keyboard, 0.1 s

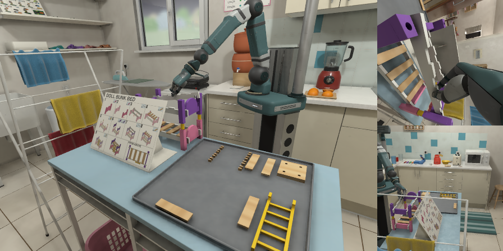R -87 226 1029, -44 83 35, -60 2 -80, 0, tips 16 38 124, 16 56 125, 7 44 66. Base. Camera 462, -2 37 93, 100 4 0

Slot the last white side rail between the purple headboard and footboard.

> f3
